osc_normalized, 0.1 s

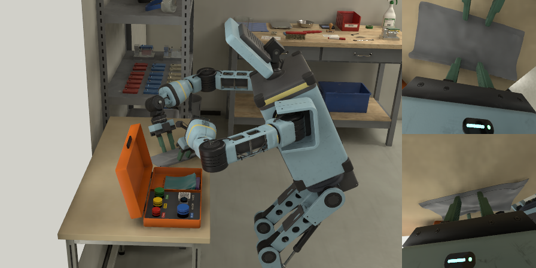R 555 -44 18, -32 34 -89, -75 -67 1, 38. L 483 34 20, 31 -35 -89, -75 -67 0, 36. Base. Camera 379 2057 1052, 1 -91 -41, -100 -3 3

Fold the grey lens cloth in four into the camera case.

[0.001, -0.001, -0.010, 0.000, 0.000, 0.000, 0.30, 0.000, 0.001, -0.004, 0.000, 0.000, 0.000, 0.34, 0.000, 0.000, 0.000]
